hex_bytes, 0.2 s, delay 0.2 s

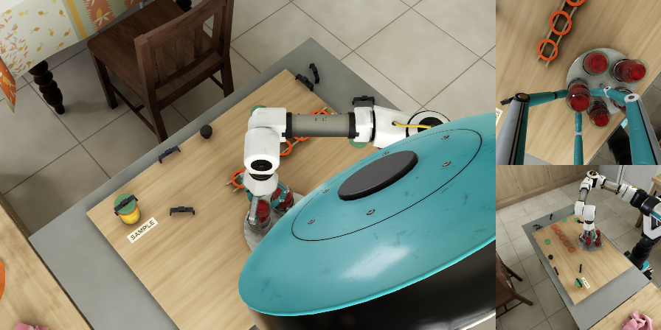R 26 1341 610, 0 100 0, 67 0 -75, 51, tips 0 -30 198, 29 17 199, -28 17 199. Base. Camera 1461, 0 88 48, 100 0 0

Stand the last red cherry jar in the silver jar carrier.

7F37E888B800800800CAE800800800800800800800800800800800800
